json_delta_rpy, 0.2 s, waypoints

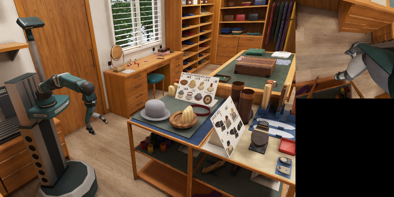R 661 -350 1101, 57 19 -80, -76 -25 -60, 90, tips 15 8 125, 22 106 124, 4 120 123. Base. Camera 1120 -1231 1698, -18 89 -42, 98 17 -6

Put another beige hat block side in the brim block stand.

{"arm": {"position": {"x": 1.1, "y": 0.0, "z": -0.8}, "rotation": {"roll": 0.0, "pitch": 0.1, "yaw": 0.0}, "thumb": {"thumb_x": 0.5, "thumb_y": -0.8, "thumb_z": -0.1}, "index": {"index_x": -0.1, "index_y": -0.7, "index_z": 0.2}, "middle": {"middle_x": 0.0, "middle_y": -0.8, "middle_z": 0.0}}, "base": {"forward": -21.5, "left": -0.1, "turn_left": 0.6}}
